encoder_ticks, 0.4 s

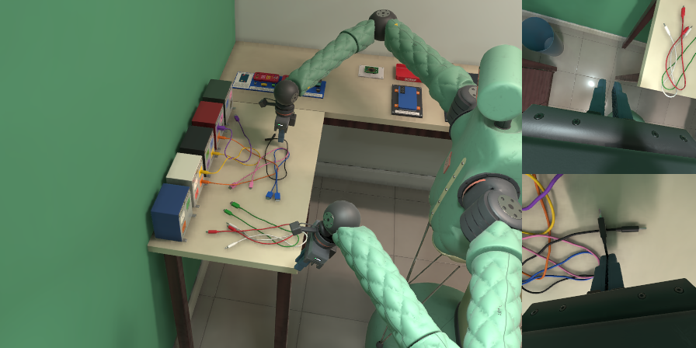R joints 98 61 -106 116 -93 78 -122, 694 -323 36, 5 0 -100, -5 -100 0, 2. L joints 113 84 -101 141 -100 81 -123, 555 377 199, 43 -1 -90, -2 -100 0, 12. Torso joints 554. Base. Camera 519 1299 1366, 11 -72 -68, -99 -16 1
3165,2746,838,3369,985,2938,655,2,3338,3001,896,3650,906,2973,645,12,554,0,0,2048

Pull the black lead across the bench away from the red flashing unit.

3158,2768,837,3396,967,2955,1011,0,3315,3002,912,3651,899,2971,646,12,559,0,0,2048
